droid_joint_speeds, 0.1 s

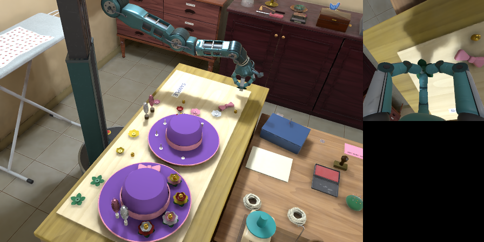R joints 23 64 34 25 -63 141, 700 -220 65, 6 0 -100, -98 -19 -6, 12, tips 0 -15 136, 12 7 137, -12 7 137. Torso joints 653. Base. Camera 211 -1465 1001, 11 73 -68, 99 -10 5

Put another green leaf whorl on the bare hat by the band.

[0.00, 0.01, 0.00, 0.00, -0.01, 0.00, 1.00, 0.000, 0.000, 0.000, 0.000, 0.000, 0.000, 0.000, 0.000, 0.000, 0.084, 0.000, 0.000, 0.00]
